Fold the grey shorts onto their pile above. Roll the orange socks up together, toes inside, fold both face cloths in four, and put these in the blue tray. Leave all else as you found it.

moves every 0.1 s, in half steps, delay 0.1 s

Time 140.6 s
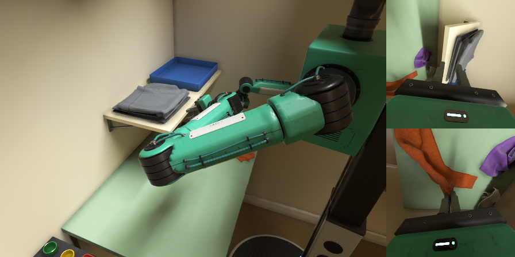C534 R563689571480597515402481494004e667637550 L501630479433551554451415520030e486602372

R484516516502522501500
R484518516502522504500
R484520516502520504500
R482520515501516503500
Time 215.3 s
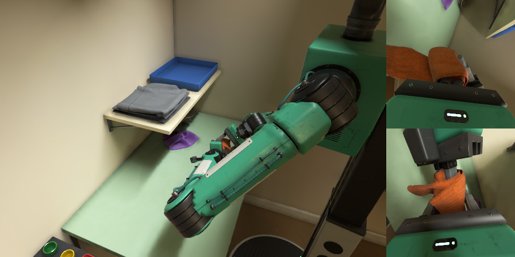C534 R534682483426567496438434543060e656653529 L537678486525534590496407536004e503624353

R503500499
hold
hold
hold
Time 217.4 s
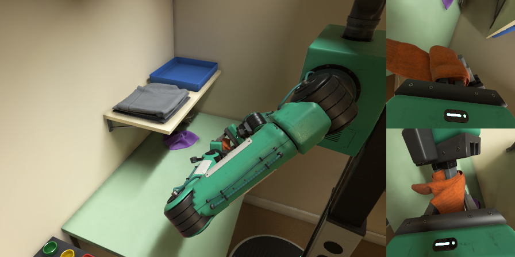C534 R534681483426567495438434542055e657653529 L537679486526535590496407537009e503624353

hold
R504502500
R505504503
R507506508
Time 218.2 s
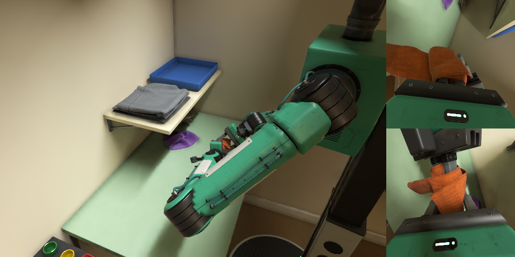C534 R535682486426567495438434542053e658651532 L537678486526535590496407537011e503624353

R510510519
R508508518
R506504513
hold
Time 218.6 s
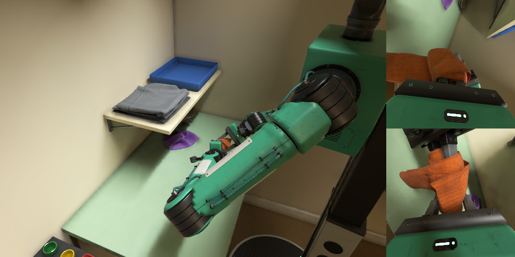C534 R536684490426567496438434543051e660650534 L537678486525535590496407537011e503624353

hold
hold
hold
hold
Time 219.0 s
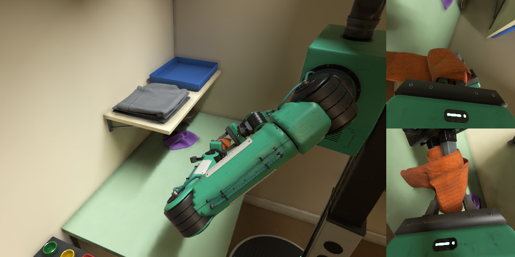C534 R536685491426567496438434543051e660649535 L537678486525534590496407537011e503624353

hold
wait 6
R499498497
R494498494
R493498492
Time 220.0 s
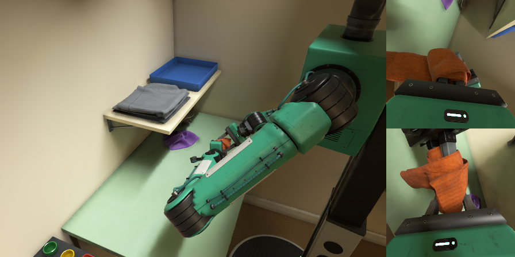C534 R536684490426567496438434543051e660649535 L537678486525534590496407537011e503624353

R493498492502500501500
R496498495
hold
hold
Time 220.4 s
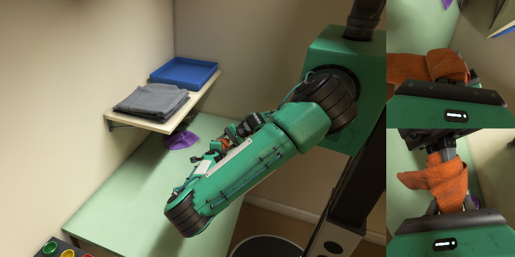C534 R534684489426567496438434542051e659651533 L537678486525534590496407537011e503624353

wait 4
R503498499500500500497
hold
R501498498500500500497
hold
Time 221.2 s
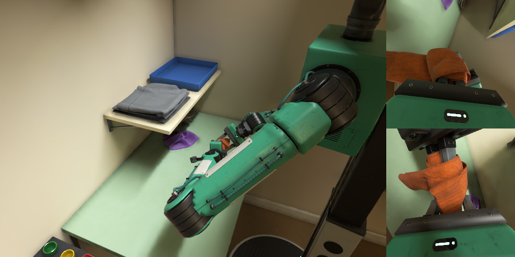C534 R534684489426567496438434542045e659650533 L537678486525534590496407537011e503624353

R501500498500500500497
hold
R503498499499500502497
hold
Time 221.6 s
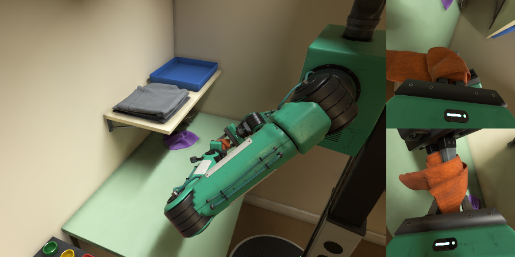C534 R534685489426567496438434542040e658651533 L537678486525535590496407537011e503624353

R503498499500500500497
hold
R500498500500500500497
hold
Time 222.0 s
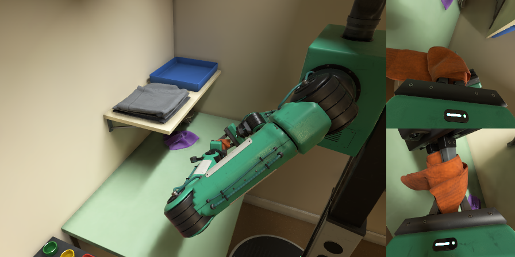C534 R534684489426567496438434543035e659650533 L537678486525534590496407537011e503624353

R501498498500500500497
hold
R501498498502500501497
hold
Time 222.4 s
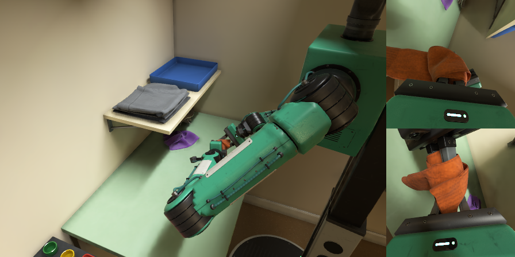C534 R534685489426567496438434542031e659650533 L537678486525534590496407536011e503624353

R501498498499500502497
hold
R503498499500500500497
hold
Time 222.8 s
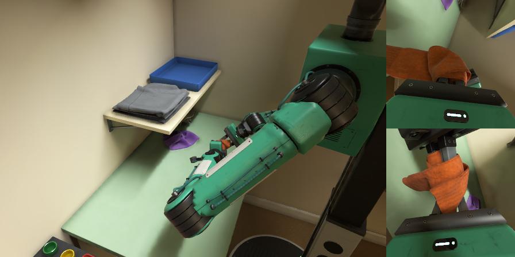C534 R534685489425567496438434542026e659651533 L537678486525534590496407536011e503624353

R501496498500500500497
hold
R501498498499500502497
hold
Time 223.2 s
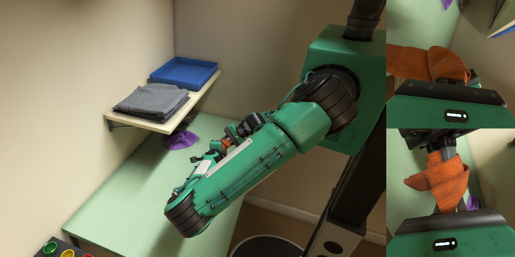C534 R534685489426567496438434542022e659650533 L537678486525534590496407536011e503624353

R501498498500500500497
hold
R501496498500500500497
hold
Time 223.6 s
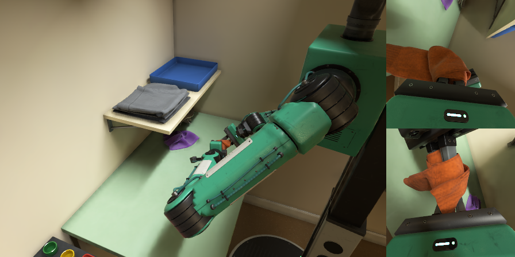C534 R534685489426567496438434542018e659650533 L537678486525534590496407537011e503624353

R501496498499500502497
hold
R501498498500500500497
hold
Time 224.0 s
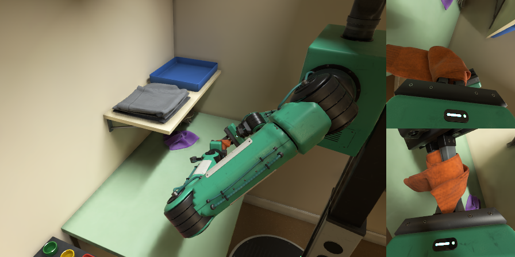C534 R534684489426567496438434542015e659650533 L537678486525534590496407536011e503624353

R501498498500500500497
hold
R502498497499500502497
hold
R501498498500500500497
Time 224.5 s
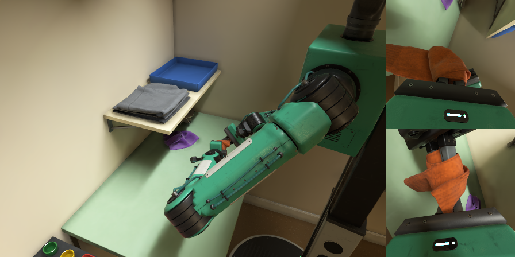C534 R534685489426567496438434542013e659650533 L537678486525534590496407537011e503624353

hold
hold
R502498497500500500497
hold
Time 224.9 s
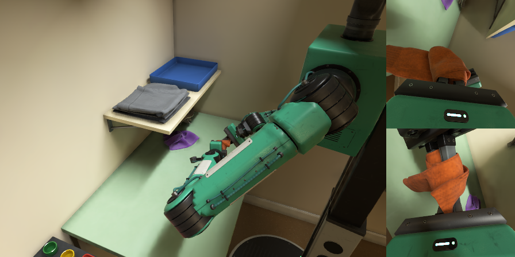C534 R534685489426567496438434542009e659650533 L537678486525535590496407537011e503624353

hold
R502496497499500502500
hold
hold
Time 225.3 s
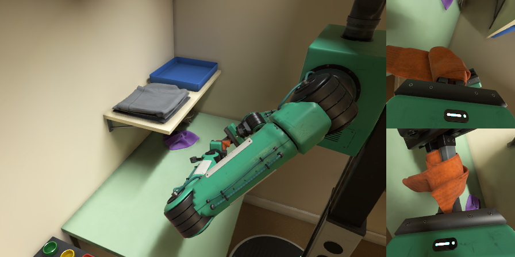C534 R534684489426567496438434542009e659650533 L537678486525534590496407537011e503624352

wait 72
L502498501500500500497
hold
hold
hold
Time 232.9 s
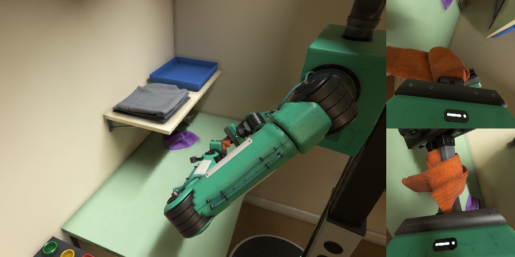C534 R534684489426567496438434542009e659650533 L537678486525534590496407536007e503624352

L503500502
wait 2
L502500501500500500505
hold
L502500504500500500497
R501498498
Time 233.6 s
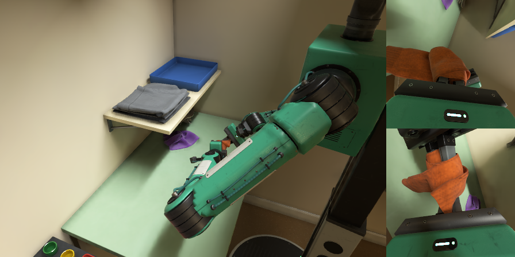C534 R534684489425567496438434542009e659650533 L537678486526534590496407536011e503624352

R502500501
R504500505 L502500501
R506502510
R505504515 L502498501499500502503
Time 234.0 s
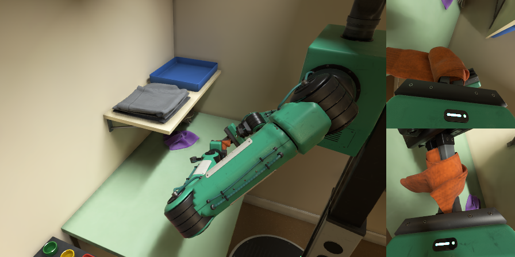C534 R535685490425567496438434542009e659650533 L537678486526534590496407536006e503624353

R506506517e502490517
R508506518
R509506517
R507504516
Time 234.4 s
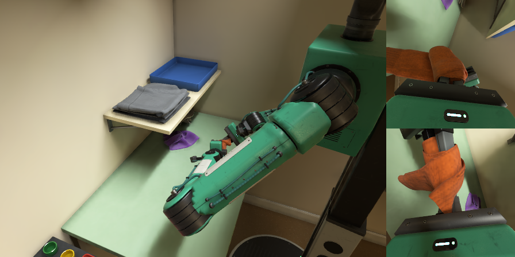C534 R535686494425567495438434542008e660649536 L537678487525535590496407537008e503624353

R506502513 L500498496
R505502507
R504502505
hold
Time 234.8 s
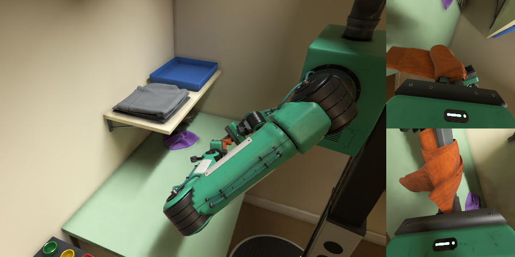C534 R536687496425566495438434542008e662648537 L537678486526535590496407537008e503624354

hold
hold
hold
hold
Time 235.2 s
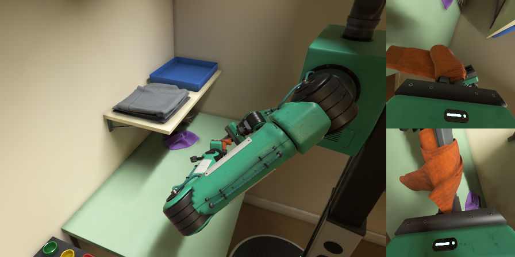C534 R536687496425567496438434542008e662647537 L537678487526535590496407537008e503624354

hold
hold
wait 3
L499498497504504514505
L499498497509510528500
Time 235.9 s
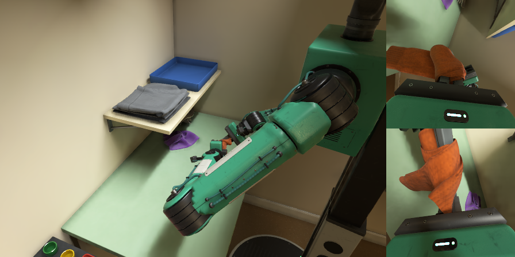C534 R536687496425567496438434542008e662647537 L537678487526535590497407537008e503624354

L500498496513518545500
R502498501500500500497 L499498495517522558500
L499498495519524567500
L500498496519526567500
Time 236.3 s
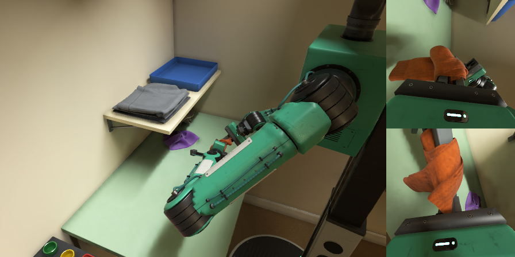C534 R536687496426567496438434542007e662647537 L537678486525534590535409525012e503624353

L502498497518526566500
L500498496517524563500
L499498497515518550500
L502500501511512534500
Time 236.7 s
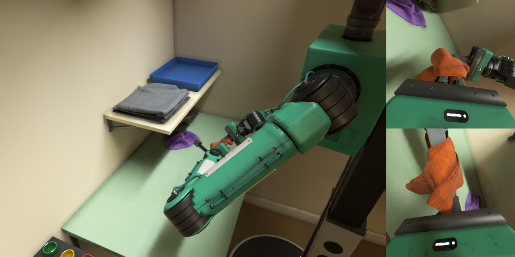C534 R536687496426567496438434542007e662647537 L537678486525534590574433504013e503624353

L509506517507508520500
L511508529502504513500
R503500499 L505502512503504511500
L496490484504506514500
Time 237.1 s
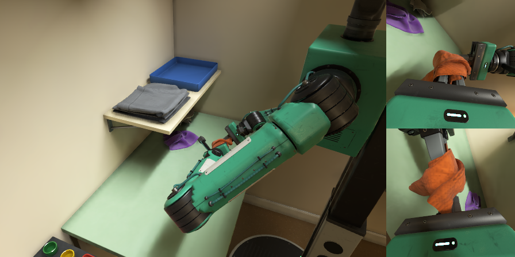C534 R536687496426567496438434542007e662647538 L538679490525534591583445498013e503625357

L494488462504506514500
L492482461504506514500
L495488469503504511500
L497490482502502508500
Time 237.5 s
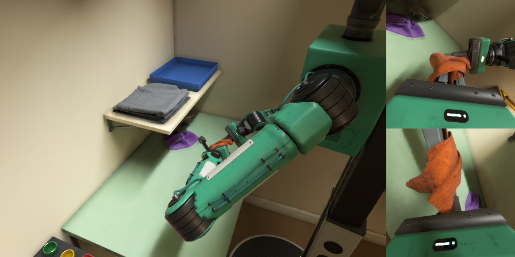C534 R536687496426567496438434542007e662647537 L536677483526534590588454493013e504624350

L501496491
hold
hold
hold
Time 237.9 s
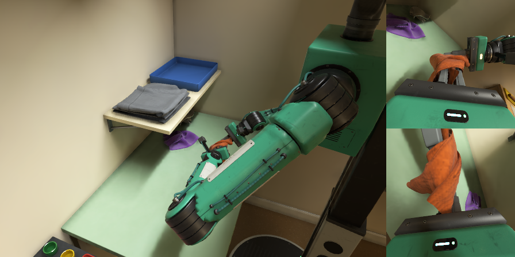C534 R536687496426567496438434542007e662647537 L535677482525534590589456492013e504623347

hold
hold
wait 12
L500496496502502504500
L500496493502504508500
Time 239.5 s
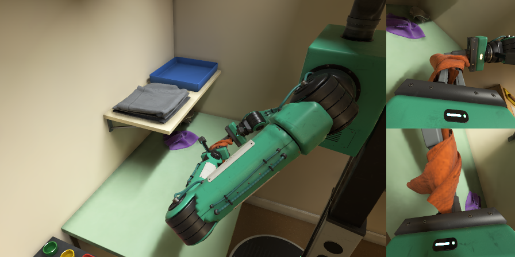C534 R536687496426567496438434542007e662647537 L536677482525534590589456492013e504623347

L500494488504506514500
L498492487505506519500e503494488
L500494484505506519500e505496484
L499492486506506517500e507500483
